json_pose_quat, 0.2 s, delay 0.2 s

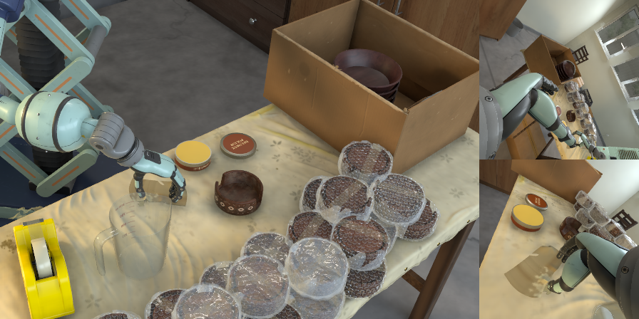R 460 -586 31, 0 0 -100, 96 27 0, 52, tips 15 12 125, 21 81 125, 4 78 125, -13 82 122. L 442 45 363, 5 -99 -12, -92 -10 39, 96, tips 15 12 123, 21 -106 124, 4 -106 125, -13 -107 122. Camera 630 -1626 1061, 0 75 -66, 99 7 9
{"right": {"position": [0.460, -0.586, 0.031], "rotation": [0.001, 0.602, 0.798, 0.002], "gripper": 0.052, "thumb": [0.015, 0.012, 0.125], "index": [0.021, 0.081, 0.125], "middle": [0.004, 0.078, 0.125], "ring": [-0.013, 0.082, 0.122]}, "left": {"position": [0.442, 0.045, 0.363], "rotation": [0.542, 0.636, -0.398, 0.379], "gripper": 0.096, "thumb": [0.015, 0.012, 0.123], "index": [0.021, -0.106, 0.124], "middle": [0.004, -0.106, 0.125], "ring": [-0.013, -0.107, 0.122]}}

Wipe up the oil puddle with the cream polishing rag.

{"right": {"position": [0.456, -0.580, 0.032], "rotation": [0.001, 0.615, 0.788, 0.001], "gripper": 0.037, "thumb": [0.015, 0.022, 0.125], "index": [0.021, 0.072, 0.125], "middle": [0.004, 0.072, 0.125], "ring": [-0.013, 0.073, 0.122]}}
